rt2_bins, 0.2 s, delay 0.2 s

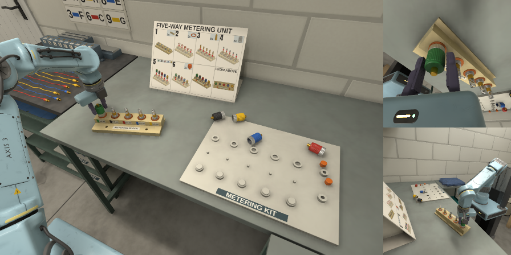R 567 309 77, 1 1 -100, 96 -27 1, 37. Base. Camera 118 -313 599, 63 33 -70, 42 -91 -5

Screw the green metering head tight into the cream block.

0 125 133 128 126 128 217 125 128 128 128
